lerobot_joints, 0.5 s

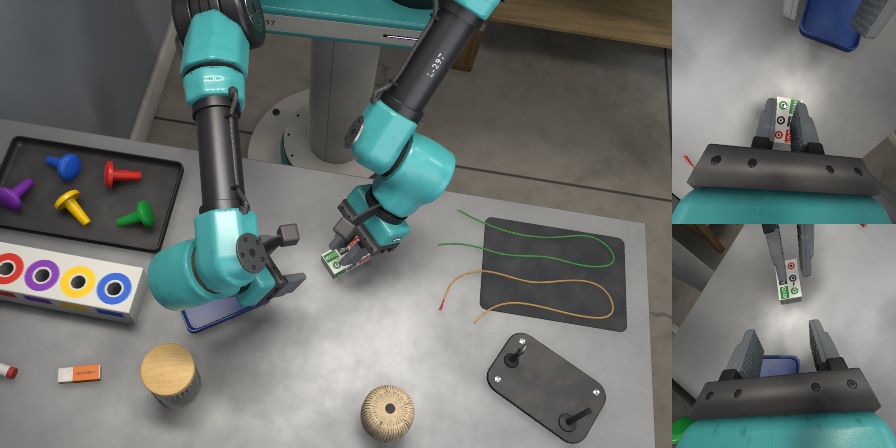R joints -10 71 31 21 101 66, 758 -51 94, -44 56 -70, 79 62 -1, 58. L joints -15 46 94 8 18 -48, 711 45 72, 36 -45 -82, -79 -62 0, 20. Camera 1167 20 1071, -45 0 -90, -10 99 5
{"right_j1.pos": -9.8, "right_j2.pos": 71.5, "right_j3.pos": 30.9, "right_j4.pos": 21.0, "right_j5.pos": 101.3, "right_j6.pos": 66.4, "right_grip.pos": 62, "left_j1.pos": -15.2, "left_j2.pos": 45.7, "left_j3.pos": 93.8, "left_j4.pos": 8.4, "left_j5.pos": 18.0, "left_j6.pos": -47.9, "left_grip.pos": 22}

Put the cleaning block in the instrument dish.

{"right_j1.pos": -10.4, "right_j2.pos": 72.2, "right_j3.pos": 33.0, "right_j4.pos": 21.0, "right_j5.pos": 98.4, "right_j6.pos": 66.0, "right_grip.pos": 62, "left_j1.pos": -15.4, "left_j2.pos": 48.2, "left_j3.pos": 92.5, "left_j4.pos": 8.7, "left_j5.pos": 17.0, "left_j6.pos": -48.2, "left_grip.pos": 22}
